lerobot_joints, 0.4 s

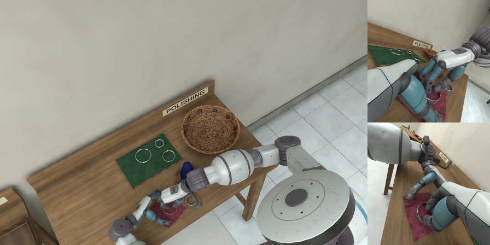R joints 66 31 -73 114 37 -60 25, 565 109 24, 3 5 -100, 59 80 6, 14, tips 22 43 151, 29 78 153, 6 78 153. L joints 28 20 -1 94 88 -85 -12, 570 136 20, -46 -71 -53, -79 60 -11, 119, tips 24 9 151, 30 -131 153, 6 -129 155. Torso joints 505. Base. Camera -5 421 1619, 46 -34 -82, -63 -78 -4
{"right_j1.pos": 66.0, "right_j2.pos": 30.7, "right_j3.pos": -73.3, "right_j4.pos": 114.0, "right_j5.pos": 37.1, "right_j6.pos": -60.0, "right_j7.pos": 25.3, "right_grip.pos": 12, "right_thumb_x.pos": 22.2, "right_thumb_y.pos": 43.2, "right_thumb_z.pos": 151.1, "right_index_x.pos": 29.3, "right_index_y.pos": 78.1, "right_index_z.pos": 153.4, "right_middle_x.pos": 6.2, "right_middle_y.pos": 78.1, "right_middle_z.pos": 152.9, "left_j1.pos": 27.9, "left_j2.pos": 20.5, "left_j3.pos": -1.5, "left_j4.pos": 93.7, "left_j5.pos": 88.2, "left_j6.pos": -85.4, "left_j7.pos": -11.9, "left_grip.pos": 100, "left_thumb_x.pos": 24.4, "left_thumb_y.pos": 9.0, "left_thumb_z.pos": 151.4, "left_index_x.pos": 29.9, "left_index_y.pos": -130.7, "left_index_z.pos": 153.2, "left_middle_x.pos": 6.1, "left_middle_y.pos": -129.4, "left_middle_z.pos": 154.7, "t1.pos": 504.7, "forward.pos": 0.0, "left.pos": 0.0, "turn_left.pos": 0.0}

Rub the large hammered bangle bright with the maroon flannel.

{"right_j1.pos": 65.3, "right_j2.pos": 29.9, "right_j3.pos": -73.5, "right_j4.pos": 115.1, "right_j5.pos": 35.5, "right_j6.pos": -61.2, "right_j7.pos": 26.6, "right_grip.pos": 26, "right_thumb_x.pos": 21.2, "right_thumb_y.pos": 30.8, "right_thumb_z.pos": 154.2, "right_index_x.pos": 29.3, "right_index_y.pos": 82.3, "right_index_z.pos": 154.4, "right_middle_x.pos": 6.1, "right_middle_y.pos": 83.4, "right_middle_z.pos": 155.0, "left_j1.pos": 27.9, "left_j2.pos": 20.4, "left_j3.pos": -1.8, "left_j4.pos": 93.3, "left_j5.pos": 87.7, "left_j6.pos": -85.4, "left_j7.pos": -12.0, "left_grip.pos": 99, "left_thumb_x.pos": 17.1, "left_thumb_y.pos": 7.6, "left_thumb_z.pos": 151.2, "left_index_x.pos": 30.0, "left_index_y.pos": -130.0, "left_index_z.pos": 153.7, "left_middle_x.pos": 1.4, "left_middle_y.pos": -130.6, "left_middle_z.pos": 154.8, "t1.pos": 504.0, "forward.pos": 0.2, "left.pos": -0.3, "turn_left.pos": 0.0}
